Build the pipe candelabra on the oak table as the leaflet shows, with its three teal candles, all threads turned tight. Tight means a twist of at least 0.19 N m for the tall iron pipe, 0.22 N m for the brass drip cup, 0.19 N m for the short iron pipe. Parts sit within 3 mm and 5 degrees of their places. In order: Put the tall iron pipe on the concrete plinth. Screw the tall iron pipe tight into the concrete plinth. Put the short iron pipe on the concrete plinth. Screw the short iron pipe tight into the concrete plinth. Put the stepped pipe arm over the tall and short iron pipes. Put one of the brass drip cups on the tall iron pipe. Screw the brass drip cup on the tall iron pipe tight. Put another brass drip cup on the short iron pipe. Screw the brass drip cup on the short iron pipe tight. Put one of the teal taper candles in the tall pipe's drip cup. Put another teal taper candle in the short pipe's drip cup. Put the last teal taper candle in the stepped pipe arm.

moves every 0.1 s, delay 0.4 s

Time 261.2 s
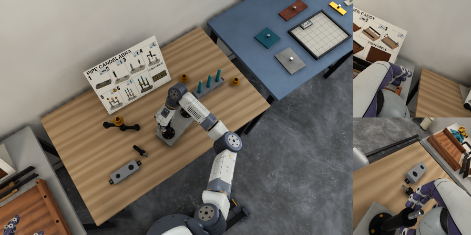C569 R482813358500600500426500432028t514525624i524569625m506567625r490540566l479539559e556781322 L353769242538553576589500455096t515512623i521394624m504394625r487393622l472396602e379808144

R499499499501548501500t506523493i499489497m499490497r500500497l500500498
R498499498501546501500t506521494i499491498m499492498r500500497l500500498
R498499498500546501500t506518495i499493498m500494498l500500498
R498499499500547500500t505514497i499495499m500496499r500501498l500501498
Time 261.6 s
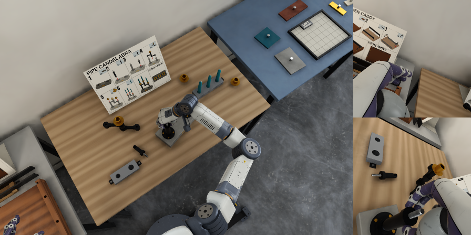C569 R482813358501600499400501507024t512527624i524568625m506566624r490540561l479540555e573776314 L354769242538553576589500455096t515512623i521394624m504394625r487393622l472396602e379808144

R497500499500551500500t505513497
R497500499501555500500t505512498i499495499m500496499r499501499l500501499
R497499500501558500500t505512497r499501499l500501499
R497499500501552500500t503508498i499497499m500498499r500501499
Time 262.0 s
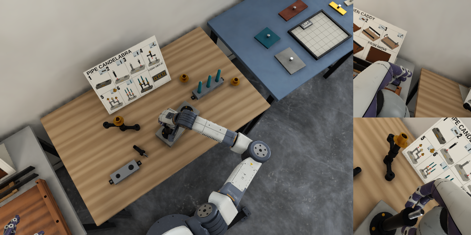C569 R483813358500600499427501568025t513527624i524568625m506566625r491540558l479540553e576775312 L354769242538553576589500455096t515512623i521394624m504394625r487393622l472396602e379808144

R497499500501530500500t501502500i500499500m500499500r501500500l500499500
Rt500499500i500502500m500502500l500499501
Rt500497500i500504500m500503500
Rt501496500i500505500m500504500
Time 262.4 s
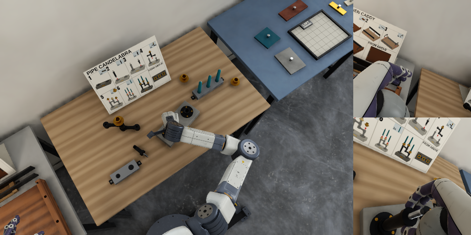C569 R483813358499600499506501600026t513526624i524568625m506566625r490541557l478541551e561786318 L354769242538553576589500455096t515512623i521394624m504394625r487393622l472396602e379808144

Ri500502500
Rm500502500r500499502l501500501
R500500500500493499500t501499500m500502500r500498503l501498502
R500500500500472500500i500501500r499499505l501499505
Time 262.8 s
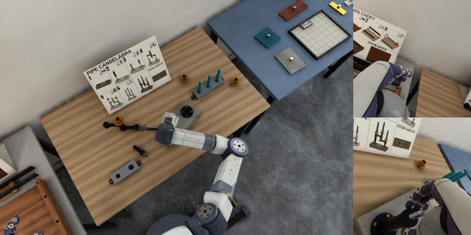C569 R482813358499600500515500599031t513523624i524571625m506569625r491541557l478540552e558787318 L354769242538553576589500455096t515512623i521394624m504394625r487393622l472396602e379808144

R501500500500452500500t501500500
R502499500500445500500t501500500
R501499500500445501500r500500502l500500502
R499499500500449502500r500500502e523476491
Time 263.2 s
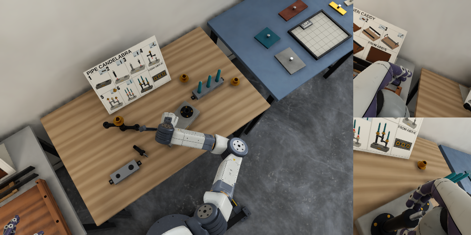C569 R481813358500600500505500600036t514521624i524572625m506572625r491540559l479539554e562785317 L353769242538553576589500455096t515512623i521394624m504394625r487393622l472396602e379808144

R499499501500453502500r500500502l500500502
R500499501500454501500r500500502
R501499501500455501500
R500500501500454501500
